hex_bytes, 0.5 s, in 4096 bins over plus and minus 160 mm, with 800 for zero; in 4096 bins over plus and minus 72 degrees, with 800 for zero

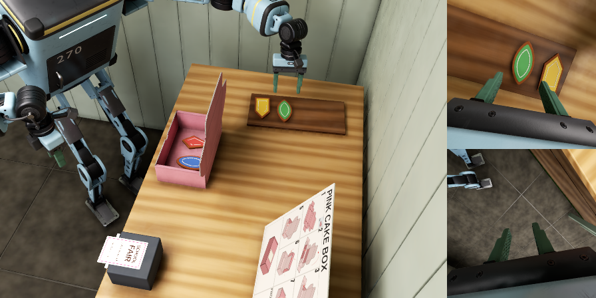R -476 956 774, 0 100 0, 71 0 -71, 40. L 215 1026 1135, -2 97 -25, -100 0 6, 68. Base. Camera 1118, 0 77 64, 100 1 0

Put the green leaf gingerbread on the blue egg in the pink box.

800800800800800800A2C8A47E7B0480080080060E800800800
